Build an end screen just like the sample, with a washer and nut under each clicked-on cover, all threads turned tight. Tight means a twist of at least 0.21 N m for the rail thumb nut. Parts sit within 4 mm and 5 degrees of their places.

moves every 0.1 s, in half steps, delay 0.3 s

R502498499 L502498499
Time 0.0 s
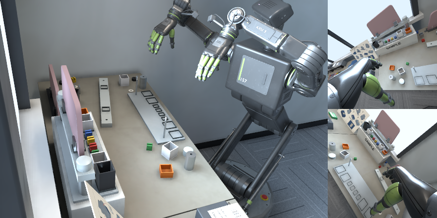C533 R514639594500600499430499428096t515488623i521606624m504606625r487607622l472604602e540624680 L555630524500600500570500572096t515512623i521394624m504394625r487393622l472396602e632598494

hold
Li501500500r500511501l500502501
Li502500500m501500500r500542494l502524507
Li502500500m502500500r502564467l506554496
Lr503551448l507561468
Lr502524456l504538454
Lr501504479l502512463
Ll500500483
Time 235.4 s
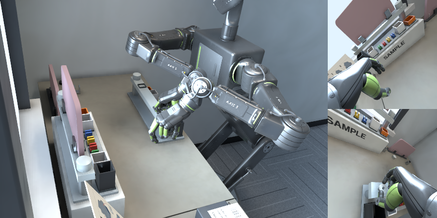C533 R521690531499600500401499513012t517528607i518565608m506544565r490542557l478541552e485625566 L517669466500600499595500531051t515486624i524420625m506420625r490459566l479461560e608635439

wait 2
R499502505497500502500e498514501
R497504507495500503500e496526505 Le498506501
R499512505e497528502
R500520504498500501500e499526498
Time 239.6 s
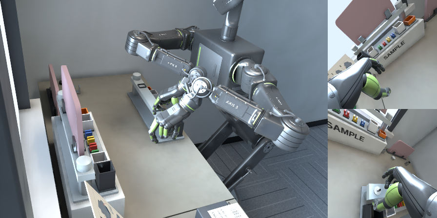C533 R520688532498600497401498513079t517495624i520602625m504577622r490540566l478539559e484625567 L517669466500600499595500531051t515486624i524420625m506420625r490459566l479461560e608635439

R498498504t500507501i500496501m500494500
R480500517t500516501i500488501m500489500
R456500535502500499500i500488501m500489500e474462546
R428502559t500512500m500488500e466430576
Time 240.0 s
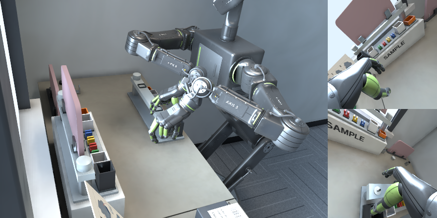C533 R520688532498600497401498513096t515488623i523605624m506606626r490540566l478539559e484625568 L517669466500600499595500531051t515486624i524420625m506420625r490459566l479461560e608635439

R408500576503500501500t500513500i501492499m500488500e457440604
R399502581504500500500t500515500i501491499m500488499e453466628
R397502582503500498500t500512500i500490500m500488500e461484642
R397502582503500498500t500503500i500488500m500490500e476490644
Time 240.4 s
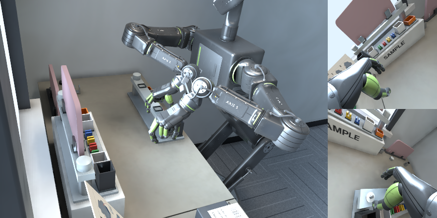C533 R511688538498600498401498513073t515504624i523592626m506592626r490540566l478539559e479618577 L517669466500600499595500531051t515486624i524420625m506420625r490459566l479461560e608635439

R397502582504500500500t500502500i500495500m500495500e489494646
R396502580t500502500i500495500m500497500e502510648
R395502581503502501500t500501500i500499500
R394504584503502501500t500505499i500496499m500496499r500500498l501500498
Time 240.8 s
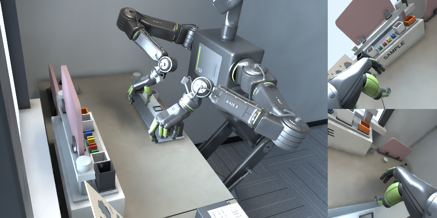C533 R489689556499600500401499513046t515518624i524580626m506577625r490540566l478539559e471613607 L517669466500600499595500531051t515486624i524420625m506420625r490459566l479461560e608635439

R396502583504500500500t500501500i500499500m500499500r500500501l501500500
R396502580t500505499i500497499m500497499r500500499l501500499
R396502580504500502500t500499500i500499500m500501500r500500501l500500501
R396504580505500501500i500499500l500500501
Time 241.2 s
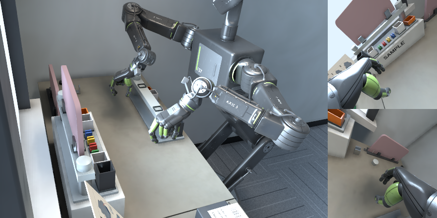C533 R463690575500600503401499513038t515521624i524575625m506573625r490540565l479539558e476616644 L517669466500600499595500531051t515486624i524420625m506420625r490459566l479461560e608635439

R396502580m500502501r500500501
R396502580503500501500
R396502580503500501500
R396502580504500500500
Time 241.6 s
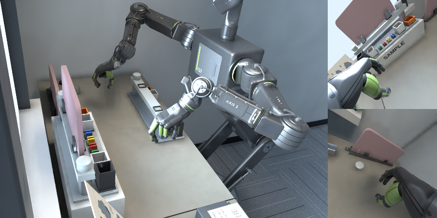C533 R440691593500600506401499513037t515521624i524574625m506573625r490540566l479539559e483621660 L517669466500600499595500531051t515486624i524420625m506420625r490459566l479461560e608635439

R395502578
R395502578504500502500
R395502578504500502500
R396506576503500501500
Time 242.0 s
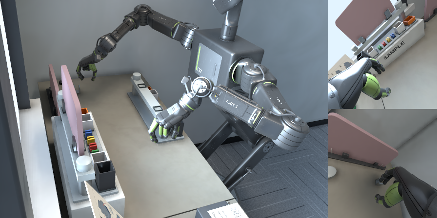C533 R417692610501600509401500513038t515520624i524574625m506574625r490540566l479539559e485624663 L517669466500600499595500531051t515486624i524420625m506420625r490459566l479461560e608635439

R398516572504500500500e465512449
R409542563e459524436
R426568551504500502500
R455578529
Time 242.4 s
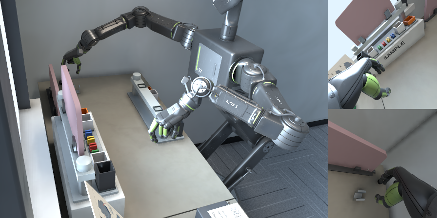C533 R394694628502599511401500513038t515520624i524574625m506574625r490540566l479539559e480626656 L517669467500600499595500531051t515486624i524420625m506420625r490459566l479461560e608635439

R482570508
R498544497
R501516495
hold
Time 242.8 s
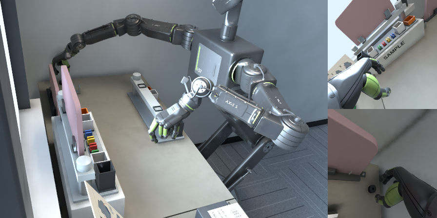C533 R380708638502599514401500513038t515520624i524574625m506574625r490540566l479539559e474636645 L517669467500600499595500531051t515486624i524420625m506420625r490459566l479461560e608635439

hold
hold
hold
hold
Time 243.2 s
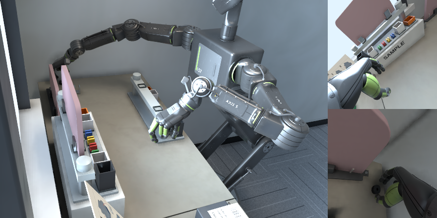C533 R380712638501599514401500513038t515520624i524574625m506574625r490540566l479539559e474638643 L517669467500600499595500531051t515486624i524420625m506420625r490459566l479461560e608635439

hold
R503498498
R504498495
hold
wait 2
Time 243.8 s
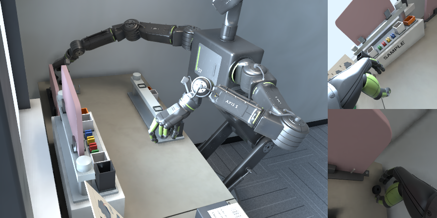C533 R380713637501599514401500513038t515520624i524574625m506574625r490540566l479539559e474638643 L517669467500600499595500531051t515486624i524420625m506420625r490459566l479461560e608635439

R503514501t500504501i500496501m500495500
R503530501
R503524501t500504500i500495500m500495500
Rt500506500i500493500m500495500
R503498501i500493500m500495500
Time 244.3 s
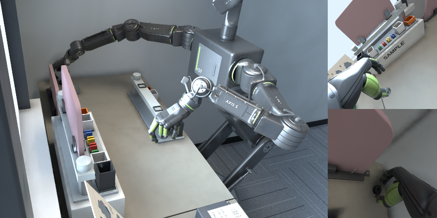C533 R380714637501599514401499513037t515521624i524573625m506573626r490540566l479539559e474638643 L517669467500600499595500531051t515486624i524420625m506420625r490459566l479461560e608635439

R502498499t500505500i500494500m500494500
Rt499499499i500495499m500500499
Rt500510497i499495498m500496498r500500499l500500499
Rt501519495i499493498m500493497r500500497l500500497
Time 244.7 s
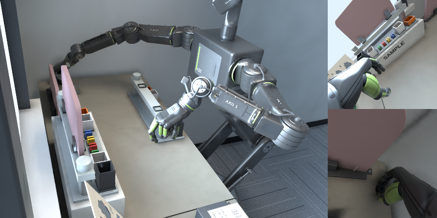C533 R380717638501599513401500513025t515526625i524565626m506567626r490540566l479539559e474641642 L517669467500600499595500531051t515486624i524420625m506420625r490459566l479461560e608635439

R503498501t503522494i498492498m500491497l501500497
R504492500t503517496i499493498m500493498r500500497 L503498498
R510472494t502515496m500492497r500500497l501501498 L514492485500494500500
R519448484500498500500l501501498 L527484468500488500500
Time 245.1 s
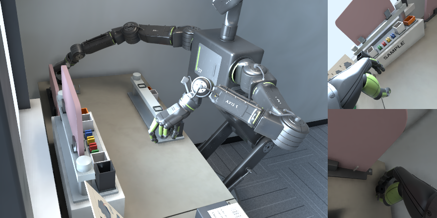C533 R380718637501599514401500513022t514528624i524563625m506566625r490540564l478539558e474641642 L517669466500600499595500531051t515486624i524420625m506420625r490459566l479461560e608635439

R543440463500490500500t502515496r500500497l500500498e519444552 L539476451500480500500
R565444441500482500500r500500497l500500498e526446556 L547474442500476500500
R580452427500476500500t503516496m499491497l500500498e530458554 L552478434500472500500
R589458415499474498500t503518494i498491497r500501497l500501498e531470549 L555482428500466500500
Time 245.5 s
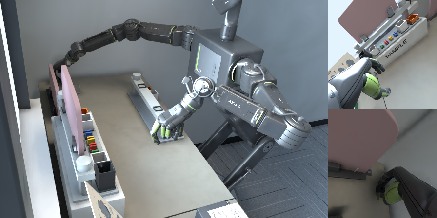C533 R383711635501599514401499512021t515528624i524563626m507566625r490540561l479540555e476633649 L520667462500600499593500537051t515486624i524420625m506420625r490459566l479461560e614634440

R596462411499474498500t503521494i498490497m499489496l500501498e529480541 L548498439500472500500
R596460408499474498500t503522493 L535514456
R596464408499474498500r500501499l500501499 L521520476
R595462409499472498500 L508508490
